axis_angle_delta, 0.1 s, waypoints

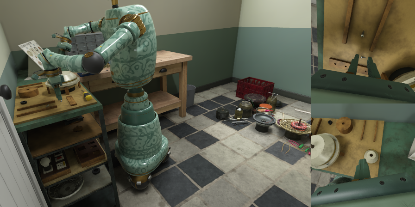R 431 -302 988, 52 24 -82, 42 -91 0, 0. L 496 131 862, 0 0 -100, 13 -99 0, 26. Base. Camera 487 1223 1237, -42 -80 -42, -87 49 -5

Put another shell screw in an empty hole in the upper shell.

right position: 0.0 0.1 0.0; rotation: -0.03 0.21 -0.98 0.7
left position: -0.3 -0.1 -0.4; rotation: 0.00 0.01 -1.00 4.0
base: 0.0 0.0 0.0
